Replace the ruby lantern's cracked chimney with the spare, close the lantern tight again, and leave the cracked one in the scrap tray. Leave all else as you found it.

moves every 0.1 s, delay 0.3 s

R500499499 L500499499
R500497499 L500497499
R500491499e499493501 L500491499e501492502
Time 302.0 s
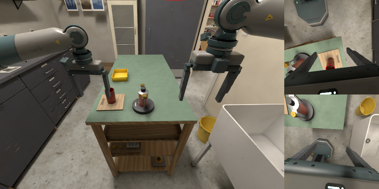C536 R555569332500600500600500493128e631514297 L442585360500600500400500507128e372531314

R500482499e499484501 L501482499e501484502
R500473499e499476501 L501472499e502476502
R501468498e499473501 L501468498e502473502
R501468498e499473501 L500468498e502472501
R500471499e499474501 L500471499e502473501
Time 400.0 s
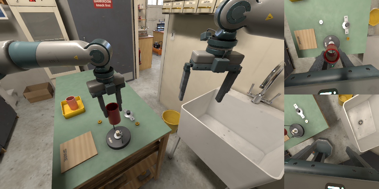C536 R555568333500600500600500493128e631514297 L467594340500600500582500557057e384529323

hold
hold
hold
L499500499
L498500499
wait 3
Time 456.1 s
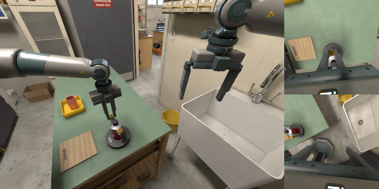C536 R555567333500600500600500493128e630514296 L460613351500600500593500536024e381530322

L500500499500567500500
L500500499500567500500e499509502
L500500499500567499500
L500500499500566499500
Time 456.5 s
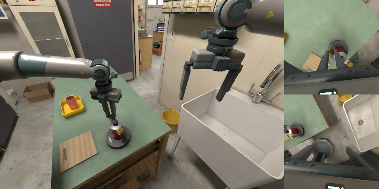C536 R555567333500600500600500493128e630514296 L460613351499600500592500461024e381532322

L500500499500566500500e498507501
L500500499500566500500
L500500499500566500500
L500500499500566500500e499507501
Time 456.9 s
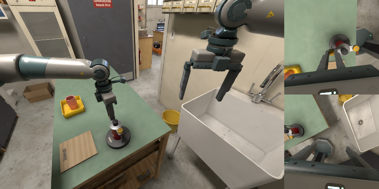C536 R555567333500600500600500493128e630514296 L460613351500600500546500411024e380534322

L500500499500566500500
L500500499500566500500
L500500499500566500500e500508502
L500500499500567500500
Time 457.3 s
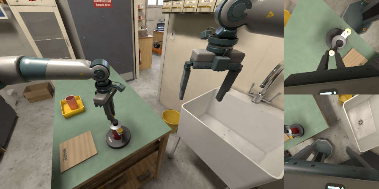C536 R555567333500600500600500493128e630514296 L460613350500600500462500407024e380537323

L500500499500567500500e499505501
L500500499500567500500
L500500499500566500500
L500500499500566500500e502505502
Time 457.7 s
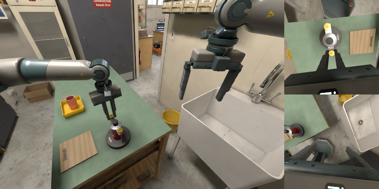C536 R555567333500600500600500493128e630514296 L460613350500600500408500461024e379539323

L500500499500566500500
L500500499500566500500
L500500499500563500500
L500500499500545500500
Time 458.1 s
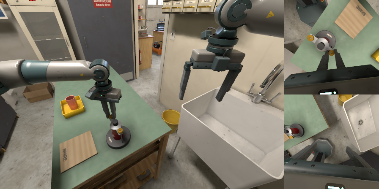C536 R555567333500600500600500493128e630514296 L460613350500600500407500537024e379541323

L500500499500524500500
hold
hold
hold
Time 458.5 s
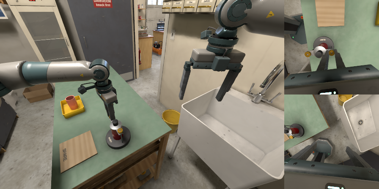C536 R555567333500600500600500493128e630514296 L460613350500600500440500580024e379543323

L500500499500477500510e501495500
L500500499500454500508
L501499499500436500500
L501498499500431500500
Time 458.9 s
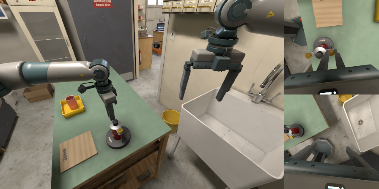C536 R555567333500600500600500493128e630514296 L459613350500600500439500580034e379543323

L500499499500429500500e501495500
L500499499500429500500
L500499499500429500500
L500499499500429500500e502492500
